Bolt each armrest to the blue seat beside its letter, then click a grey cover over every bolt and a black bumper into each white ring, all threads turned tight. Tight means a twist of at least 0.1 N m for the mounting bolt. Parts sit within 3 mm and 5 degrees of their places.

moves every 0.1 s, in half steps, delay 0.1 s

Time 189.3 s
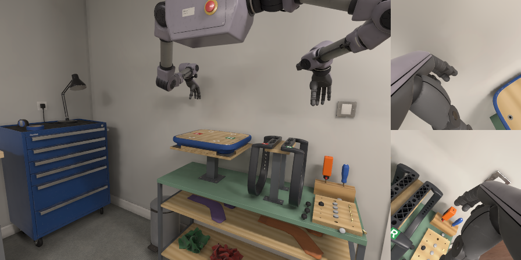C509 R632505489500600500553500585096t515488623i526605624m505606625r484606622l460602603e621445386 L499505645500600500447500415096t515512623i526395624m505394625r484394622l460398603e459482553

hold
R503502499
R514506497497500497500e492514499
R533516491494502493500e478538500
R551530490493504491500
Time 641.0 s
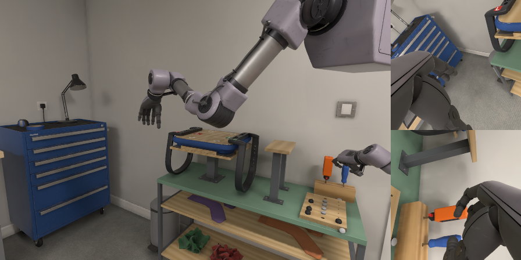C509 R684585496546574550453473584019t516523609i523570610m505543574r489540566l473538560e709499406 L453533491500600500548500412096t515512623i526395624m505394625r484394622l460398603e515509411

R500518500e500518500 L500518500e500518500
R500534500e500536500 L500534500e500536500
R500548500e500548500 L500548500e500546500
R501556498e497550503 L500556500e503548499
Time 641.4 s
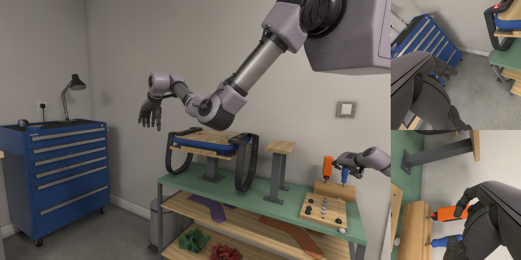C509 R684590496546574550453473584019t516523609i523570610m505543574r489540566l473538560e709506406 L454538491500600500548500412096t515512623i526395624m505394625r484394622l460398603e515516411

R500552500e497546503 L500552500e503546499
R500544500e500542500 L500544500e500542500
R500538500e503540499 L500538500e500540500
R500538500e503540499 L500538500e500542500
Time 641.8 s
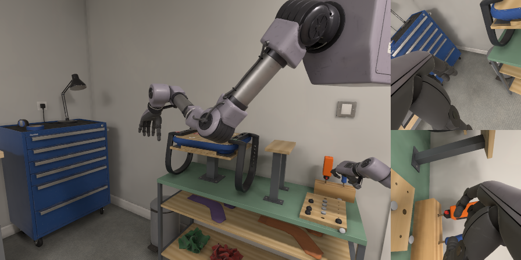C509 R684600496546574550453473584019t516523609i523570610m505543574r489540566l473538560e708515407 L454548491500600500548500412096t515512623i526395624m505394625r484394622l460398603e515525411

R500530500e504536495 L500530500e497540501
R500516500e504522495 L500514500e497526501
hold
L500500500
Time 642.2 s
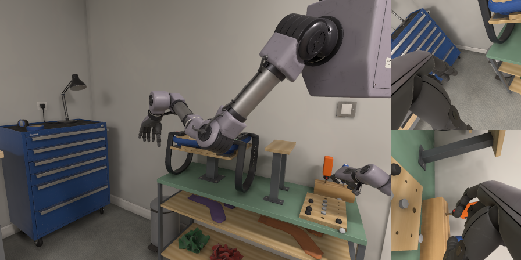C509 R684606496546574549453473584019t516523609i523570610m505543574r489540566l473538560e709520406 L454553491500600500548500412096t515512623i526395624m505394625r484394622l460398603e515530411

hold
hold
R505508508499494497500
R511516517500488494500
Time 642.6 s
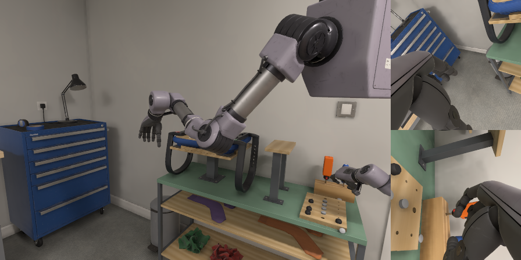C509 R684606496546574550452473584019t516523609i523570610m505543574r489540566l473538560e710520407 L454553491500600500548500412096t515512623i526395624m505394625r484394622l460398603e515530411

R520526531501482492500
R523538541502478490500
R527546553501474487500
R529550558501474485500
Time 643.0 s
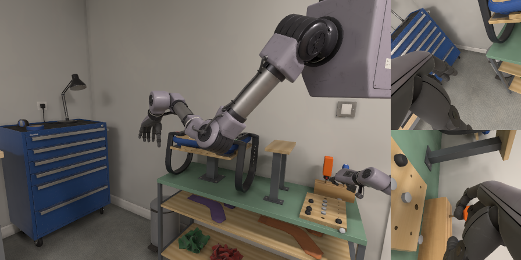C509 R688612504543570557439476576019t516523609i523570610m505543574r489540566l473538560e715523418 L454554491500600500548500412096t515512623i526395624m505394625r484394622l460398603e515530411

R531552559501476487500
R527550551500480489500
R519542535498488493500
R511536521
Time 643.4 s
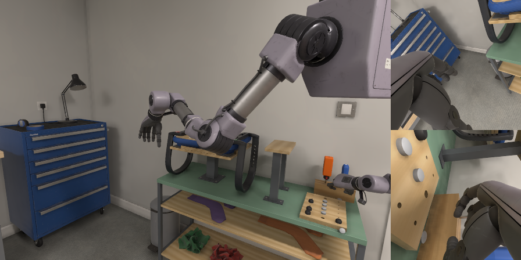C509 R694622516540565564426482565019t516523609i523570610m505543574r489540566l473538560e715528432 L454554491500600500548500412096t515512623i526395624m505394625r484394622l460398603e515530411

R503520508
hold
hold
hold
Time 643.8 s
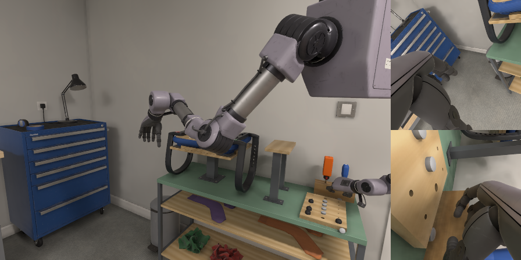C509 R694626517540566564425482564019t516523609i523570610m505543574r489540566l473538560e714529434 L454554491500600500548500412096t515512623i526395624m505394625r484394622l460398603e515530411

hold
R503512503
R509524505498498499500
R512534509
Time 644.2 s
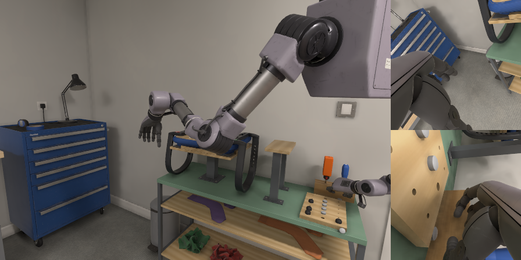C509 R695628518539566564425483564019t516523609i523570610m505543574r489540566l473538560e713530436 L454554491500600500548500412096t515512623i526395624m505394625r484394622l460398603e515530411

R513536509499498497500
R508530507
R504520506
R505514504
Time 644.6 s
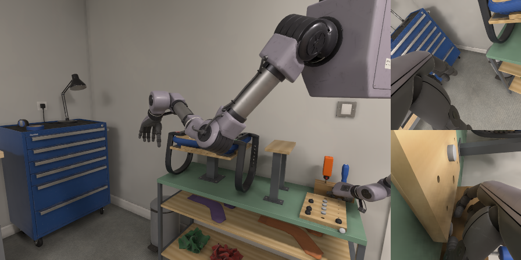C509 R697634520540566564424484563019t516523609i523570610m505543574r489540566l473538560e709533441 L454554491500600500548500412096t515512623i526395624m505394625r484394622l460398603e515530411

R505512504
hold
hold
hold
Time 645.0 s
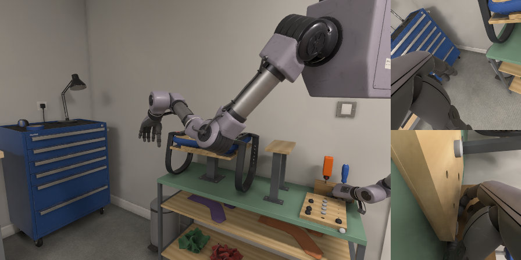C509 R697636520540566564424484563019t516523609i523570610m505543574r489540566l473538560e708534442 L454554491500600500548500412096t515512623i526395624m505394625r484394622l460398603e515530411

Rt500504500i500496500
Rt500506500i500495500
Ri500495500
Rt500502500i500495500
Ri500495500
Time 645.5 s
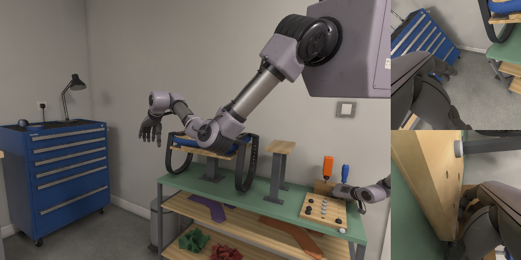C509 R697636520540566564424484563011t516528609i523565610m505543574r489540566l473538560e708534442 L454554491500600500548500412096t515512623i526395624m505394625r484394622l460398603e515530411

Rt500501500i500495500
Rt500502500i500495500
Rt500499499i500499499
Rt500501498i500499498m500500499r500500499l500500499
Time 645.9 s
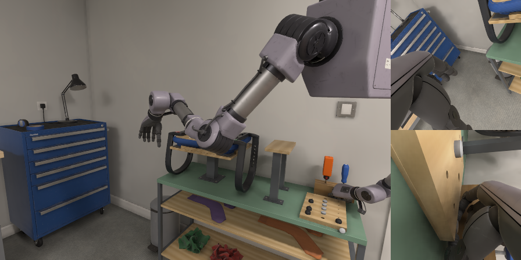C509 R697636520540566564424484563008t515529609i522560610m505543574r489540566l473538560e708534442 L454554491500600500548500412096t515512623i526395624m505394625r484394622l460398603e515530411

R500502500i500499499m500500497r500500497l500500498
Rt501503499i500498500l500500497
Rm500500497r500500497
Rt500502500l500501498
